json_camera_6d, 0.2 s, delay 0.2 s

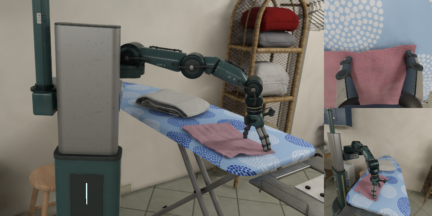R 361 130 1270, 14 92 36, 42 28 -87, 106, tips 0 -63 122, 10 63 123, -10 64 122. Camera 1385, 6 -96 -29
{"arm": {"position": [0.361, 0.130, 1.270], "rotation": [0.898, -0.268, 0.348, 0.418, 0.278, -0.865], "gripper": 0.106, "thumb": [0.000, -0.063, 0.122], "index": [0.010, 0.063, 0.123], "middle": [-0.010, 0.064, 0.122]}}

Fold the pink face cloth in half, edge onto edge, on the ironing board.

{"arm": {"position": [0.360, 0.133, 1.266], "rotation": [0.909, -0.261, 0.326, 0.395, 0.280, -0.875], "gripper": 0.106, "thumb": [0.000, -0.061, 0.123], "index": [0.010, 0.063, 0.123], "middle": [-0.010, 0.060, 0.124]}}
